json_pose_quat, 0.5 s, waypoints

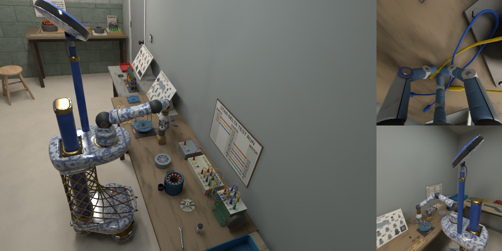R 555 201 11, 1 0 -100, -40 92 0, 6, tips 0 -15 143, 7 7 141, -5 6 141. Base. Camera -66 -1369 1302, 38 71 -59, 91 -40 11
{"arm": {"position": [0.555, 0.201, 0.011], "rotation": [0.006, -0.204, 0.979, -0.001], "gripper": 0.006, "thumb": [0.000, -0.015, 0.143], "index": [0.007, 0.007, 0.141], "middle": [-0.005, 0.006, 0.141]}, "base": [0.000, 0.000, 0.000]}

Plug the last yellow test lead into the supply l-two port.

{"arm": {"position": [0.553, 0.202, 0.025], "rotation": [0.002, -0.204, 0.979, 0.003], "gripper": 0.011, "thumb": [0.000, 0.007, 0.130], "index": [-0.015, -0.008, 0.123], "middle": [0.015, -0.008, 0.124]}}
